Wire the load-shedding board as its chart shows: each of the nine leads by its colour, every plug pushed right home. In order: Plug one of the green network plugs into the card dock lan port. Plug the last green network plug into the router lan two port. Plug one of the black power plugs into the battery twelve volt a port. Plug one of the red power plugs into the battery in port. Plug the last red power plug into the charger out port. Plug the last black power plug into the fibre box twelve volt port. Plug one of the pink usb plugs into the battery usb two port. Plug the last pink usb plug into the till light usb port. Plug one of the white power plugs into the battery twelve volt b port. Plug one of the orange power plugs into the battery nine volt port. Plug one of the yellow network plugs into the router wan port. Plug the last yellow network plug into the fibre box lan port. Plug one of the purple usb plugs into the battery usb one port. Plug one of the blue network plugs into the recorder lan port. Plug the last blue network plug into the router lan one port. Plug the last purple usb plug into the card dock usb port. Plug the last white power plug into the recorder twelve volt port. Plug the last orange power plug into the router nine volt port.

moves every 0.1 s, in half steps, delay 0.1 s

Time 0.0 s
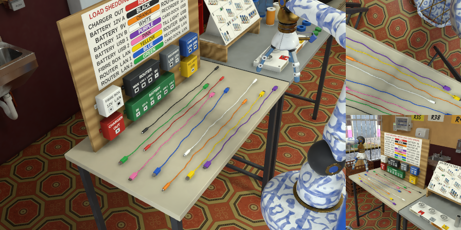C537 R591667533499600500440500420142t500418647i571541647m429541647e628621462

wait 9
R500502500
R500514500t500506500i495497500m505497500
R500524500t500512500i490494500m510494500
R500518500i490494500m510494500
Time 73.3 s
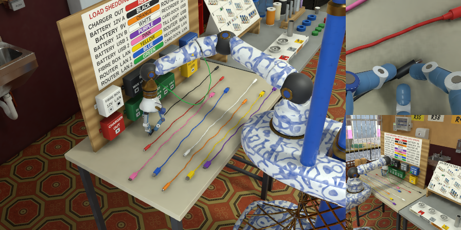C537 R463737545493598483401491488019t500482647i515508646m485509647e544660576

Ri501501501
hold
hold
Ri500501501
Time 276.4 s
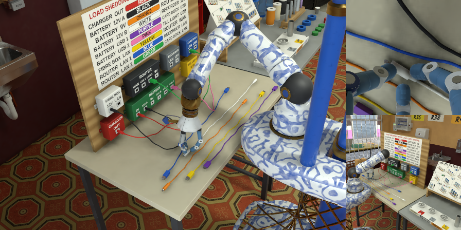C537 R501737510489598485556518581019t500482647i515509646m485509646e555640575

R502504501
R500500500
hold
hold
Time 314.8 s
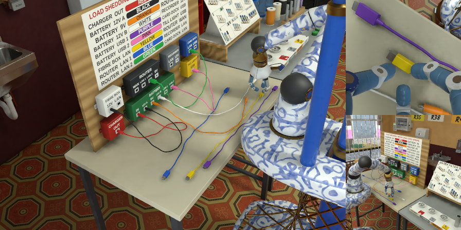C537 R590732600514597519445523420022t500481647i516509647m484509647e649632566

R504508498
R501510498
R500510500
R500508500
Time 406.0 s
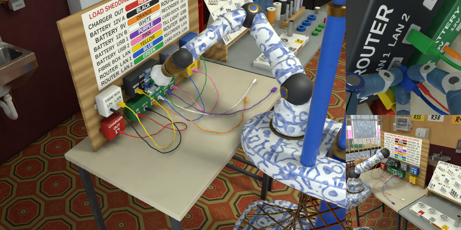C537 R463696564439566544552575459009t500491644i513507646m488507645e568634579

R498502503516500525500m520496489
R495500504518500526500i479495488
R495502504519500525500t500506497i483491490m515491491
R495502504512500517500t500506496i483491490
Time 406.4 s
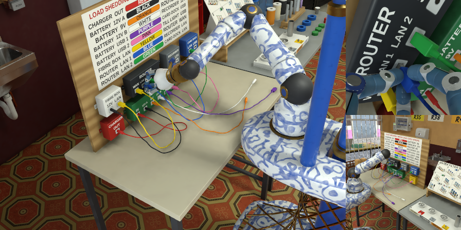C537 R463696565429549551539587469009t500492644i513507646m488507645e567636580

R494500505
R491500508m516493491
R491500508t500503498
hold
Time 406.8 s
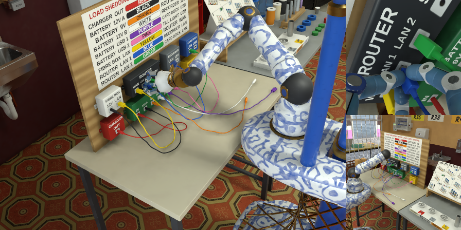C537 R462696565426541553532591474006t500494642i513505645m487505645e566637580

R492500507m516494492
Ri483494491
Rt500502499
Rt500504498i481493489m518493490
R492500507t500511493i471487480m528488481
R491502508t500515490i467485474m532485475
R488502509t500515490
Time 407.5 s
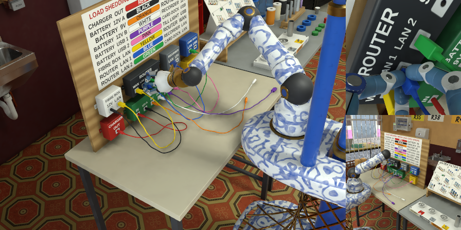C537 R462696565426541553532591474005t500495641i513504645m488505644e566638580

R486502512t500514491i467485474m532486475
R486502512
R486502512m532486474
R488500509t500515490i467484474m531484475
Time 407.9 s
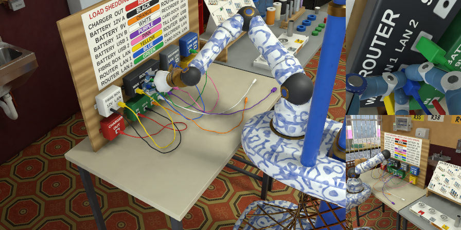C537 R461696566426541553532591474004t500496641i512504644m488505644e565638580

hold
hold
R497502500500500500500
hold
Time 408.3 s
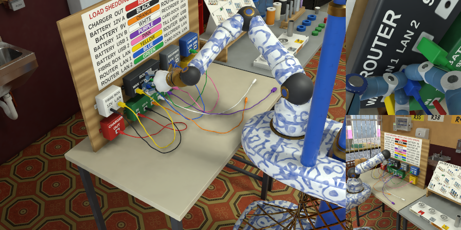C537 R461696566426541553532591474003t500497640i513503644m488505644e565638580

R496502502
hold
R500500500
hold
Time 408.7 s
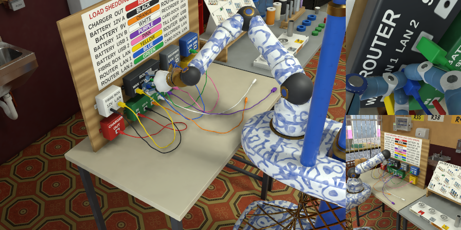C537 R461696566426542553532591474003t500496641i512503645m488504644e565638580

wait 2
R497500500
R495500504t500509494i474489482m525488483
R490500507502500501500t500497501i489497494m510497495
Rt500487505i502505501m498504502
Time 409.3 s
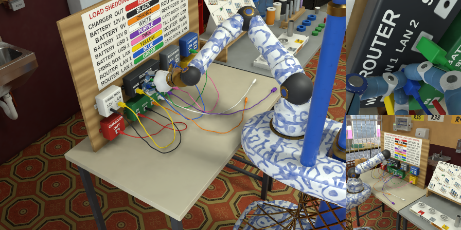C537 R461696566426542553532591474004t500496641i513503645m488504644e565638580

Rt500484506i504506502m495505503
R492502507t500485506i504507502m494506503
Rt500487505i503507502
R496502505500502500500t500485506m494505502
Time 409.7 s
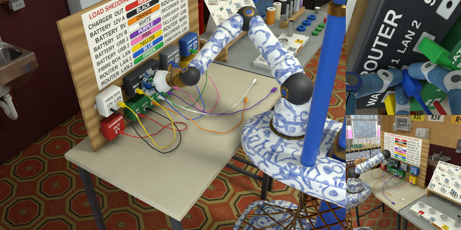C537 R460696566426541553532591475012t500490642i516507646m486507646e565638580

R498500503t500484507i502504501
R498498503t500483507m494503502
R499498502t500482507
R499498502t500481507
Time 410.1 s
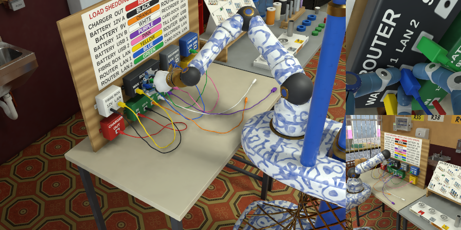C537 R461696566426541553532591474019t500488643i517512647m484511647e565638580

R499496502t500481507i501500500
R500494500t500481506i500499500m496500500
R503492500t500481505m497499500
R508486496i499498499
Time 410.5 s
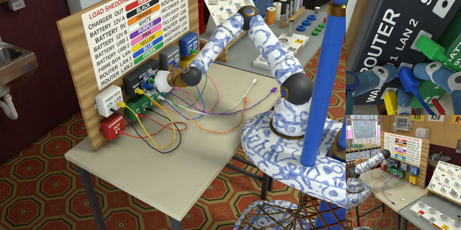C537 R462695565426541553532591474025t500482646i518512647m482512648e566637580

R516478492m501498500
R535472484495506494500t500491502m503498499
R557468481490512487500t500503500i499499500
R580468481483522479500t500512497m503499499e539456482
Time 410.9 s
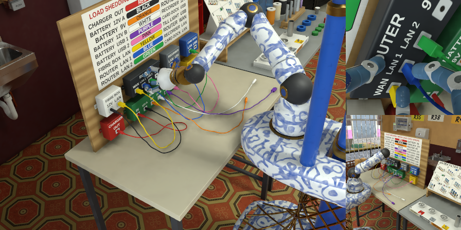C537 R466691563427543554533590472034t500466650i517510646m481510647e569633579

R597472489478532473500t500514497e541458483
R606480500476536472500t500510497m501500500e544466488
R609488513477540475500
R607494529477542480500t500502499
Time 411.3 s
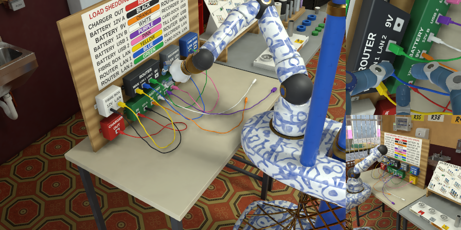C537 R487686561448562559539579452023t500479647i516510647m483509647e578624576

R605500540479542484500
R605508550480542487500e568506517
R605512557480542487500e571516522
R602516561480540490500e578520520
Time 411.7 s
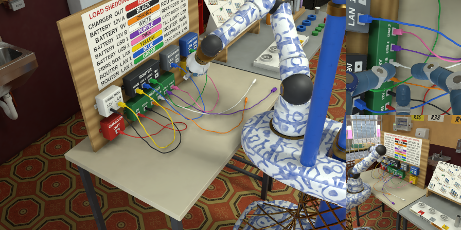C537 R511686569473576560529565430022t500481647i516510647m483509647e593622578

R601520559480540493500e583522516
R602522558482540494500e587526511
R602526558482538497500e591530507
R603528553481536498500e593534501
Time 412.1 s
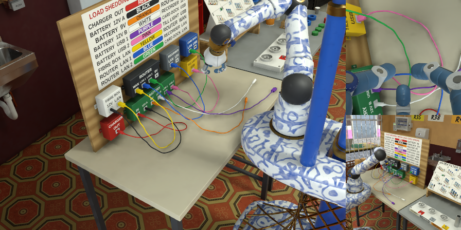C537 R533691582494585552509553416022t500481647i516510647m483509647e612628582

R602530551481536498500e592536495
R599532548483536499500e590538488
R600536547484536501500e590540481
R601538542486534502500e589540473
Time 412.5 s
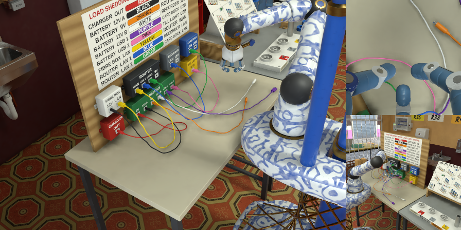C537 R556698593506592540485540410022t500481647i516510647m483509647e633636581

R601540542486534502500e586542467
R598544540486534505500e578544464
R590546537488532506500e569542462
R578544530489528504500e553536467
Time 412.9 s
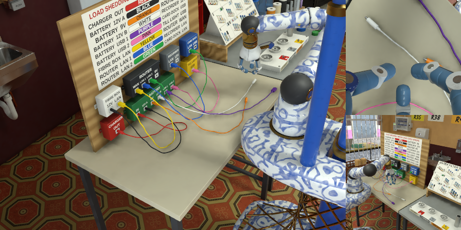C537 R578707601512596527461529413022t500481647i516510647m483509647e652646574

R560538523493522502500e539530475
R544534518496516502500
R535530514496514502500
R530528513496512502500
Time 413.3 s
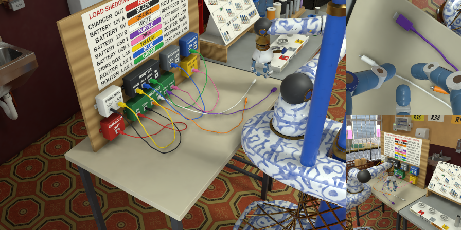C537 R592716607512598518445522419022t500481647i516510647m483509647e662654568

R527530513496510502500
R526530512499510502500
R523528510499510502500e513522493
R518522506
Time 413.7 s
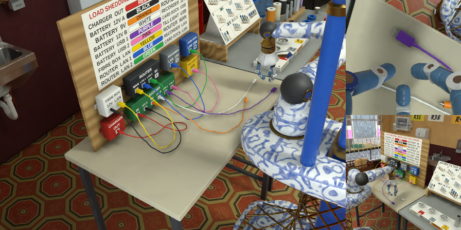C537 R599723609512598514438519424022t500481647i516510647m483509647e665657565

R511514506499504502500
R505506504
hold
hold
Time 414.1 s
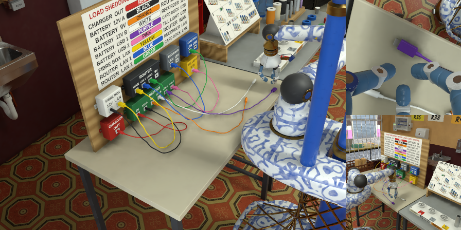C537 R602727611511599513435517426022t500481647i516510647m483509647e667660565

Rt500499500i502501500m499501500
R501502498
R502506497
R502508497
R504508498500498500500
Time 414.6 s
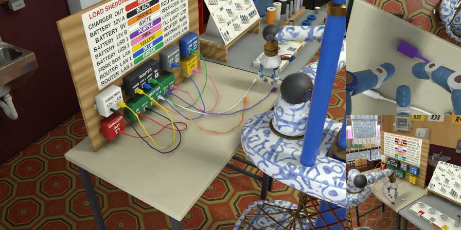C537 R602727610511599513435517426025t500480647i518510647m483510647e667661564

R505508496
R505510496
R505510496
R505510496500498500500
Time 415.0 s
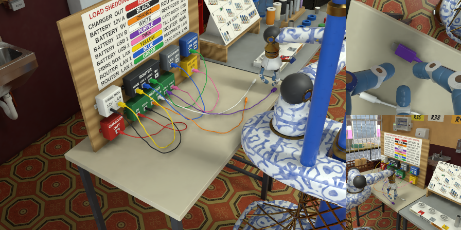C537 R603729610511599513436517425025t500480647i518511647m482510647e668661563

R505508496
R504508498500498500500
R502508497
R502510497
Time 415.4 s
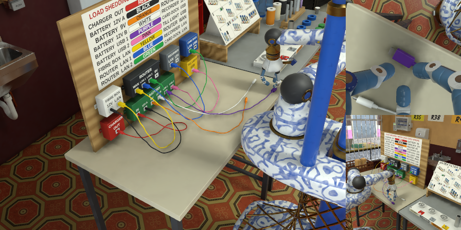C537 R604731609511599513437517424025t500480647i518511647m482510647e669662562

R505510496500498500500e506512495
R505508496
R504508498
R504510498
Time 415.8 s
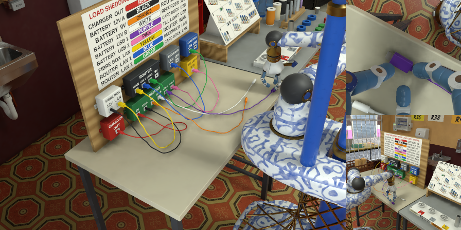C537 R605733608511599513438517423025t500480647i518511647m482510647e670664561

R504510498
R501508498500498500500
R498508499
R500508500
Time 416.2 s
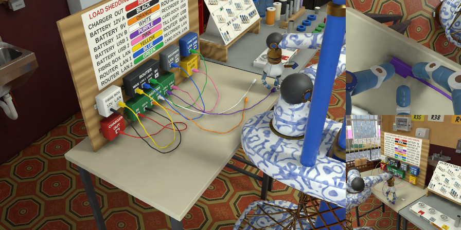C537 R606736608511599513438517423025t500480647i518511647m482510647e670665561

R500506500
R499506502
hold
R499504502
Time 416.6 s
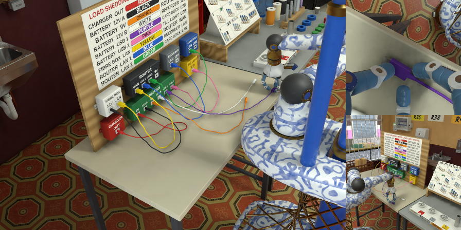C537 R605737608511599513439517423025t500480647i518511647m482510647e670666561

R499504502
R499504502
R500506500
R500506500
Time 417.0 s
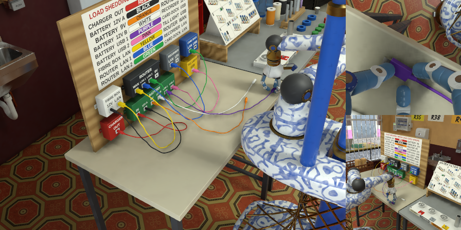C537 R605738608511599513439517423025t500480647i518511647m482510647e670666562

R500498500
hold
R500500500
hold
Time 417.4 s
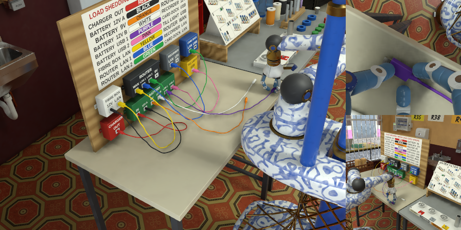C537 R605738608511599513439517423025t500480646i518511647m482510647e670666562

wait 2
R502500501
R503500502
R505500504
R503502502
R502506501
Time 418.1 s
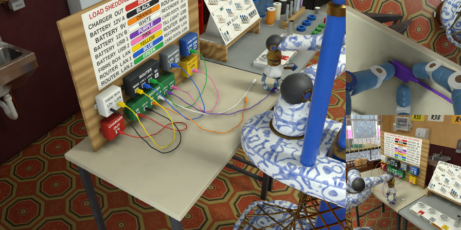C537 R606738609511599513439517423025t500480646i518511647m482510647e670666562

R502506501
R502506501
R500506503
R500506503t500498501
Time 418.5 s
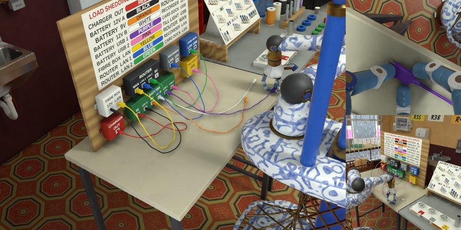C537 R606739609511599513439517423024t500481646i518511647m482510647e670666562

R502506504
R503506502t500497502
hold
Rt500497502
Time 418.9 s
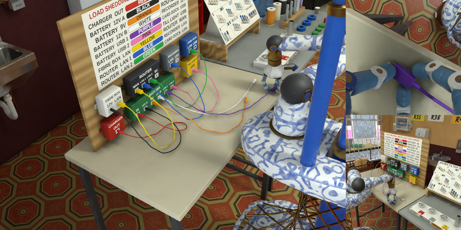C537 R607739610511599513438517423024t500481646i518511646m482510647e670666562

hold
hold
R500506503t500499500i496497500m504497500
R502506504
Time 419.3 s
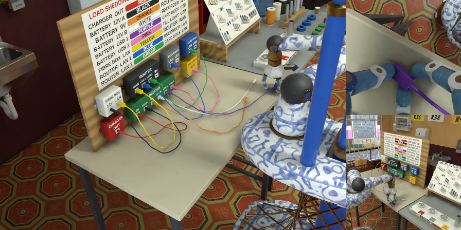C537 R607739610511598513438517423025t500480647i518511646m482510647e670666561

R502504504501500498500t500499500m504497500
R502504501506500495500i501500500m502499500
R500504500512500491500t500502499i495497497m505497497
R498504499515500487500t500505498i493496496m507496496e490496513
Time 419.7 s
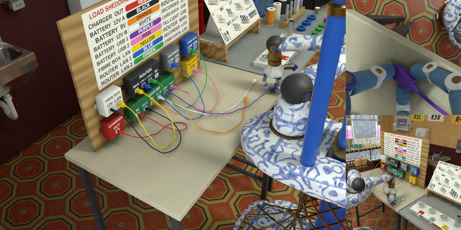C537 R607739610513598515439520423021t500480646i516509647m485508647e670666562

R497502498517500485500t500506498i492495496m508496496
R497498498517500488500t500506498i491496496m509497496
R498492499512500491500i490496496m510497496
R501486498t500504498i489496495m511496494
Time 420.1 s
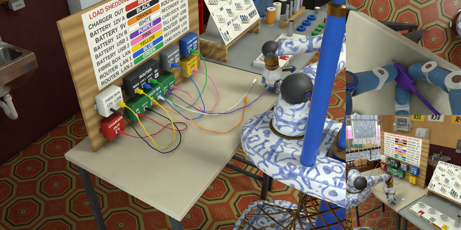C537 R607739610522594527441535427016t500484645i515507645m486506646e668664564

R500480500i487496495m513496494
R500476500t500504498i486495494m514496493
R498484499i486496494
Rt500503499i486496493
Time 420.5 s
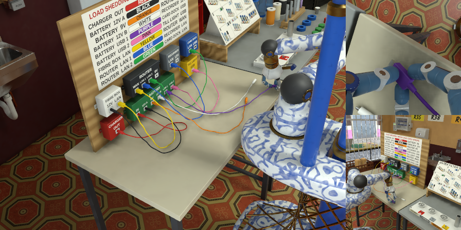C537 R607735610523593529442537427014t500486644i514506646m486506645e667660564

R500500500
hold
R500498500t500505498i483495491m517496491
R494486501500496500500t500508496i479493488m521494488
